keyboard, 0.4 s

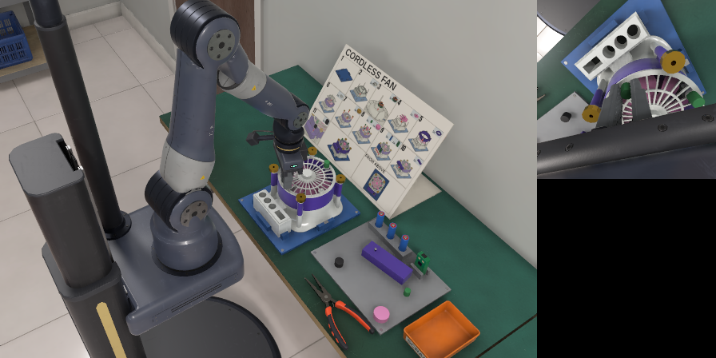R 51 1004 969, -1 100 0, -22 0 98, 14. Base. Camera 1128, 0 72 70, 100 -1 0

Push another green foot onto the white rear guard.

> a1 f2 w1 z15
